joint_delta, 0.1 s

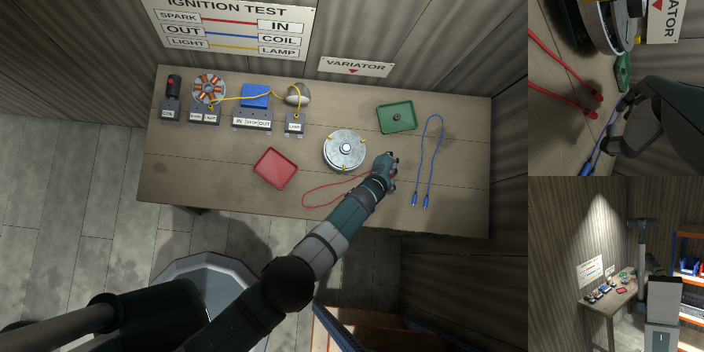R joints -27 65 75 -14 -57, 736 329 45, 64 -24 -73, 35 94 0, 14, tips 17 26 106, 17 68 107, 6 44 74. Torso joints 684. Base. Camera 330 216 1222, 4 17 -98, 97 -25 -1

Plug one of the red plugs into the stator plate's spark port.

R501516488494499501t500500500i500500500m500500500
